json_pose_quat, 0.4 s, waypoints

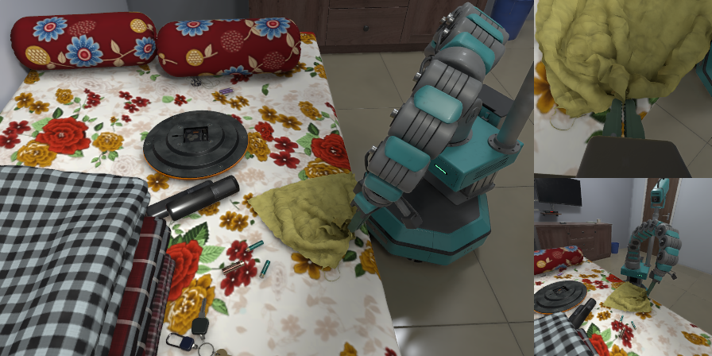R 592 235 60, 3 -25 -97, -100 -9 0, 3. Camera 1035 641 771, -35 -62 -70, -87 49 -1
{"arm": {"position": [0.592, 0.235, 0.060], "rotation": [0.086, 0.732, -0.669, 0.096], "gripper": 0.003}}

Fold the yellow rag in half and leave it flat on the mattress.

{"arm": {"position": [0.601, 0.237, 0.031], "rotation": [0.020, 0.676, -0.736, 0.019], "gripper": 0.002}}
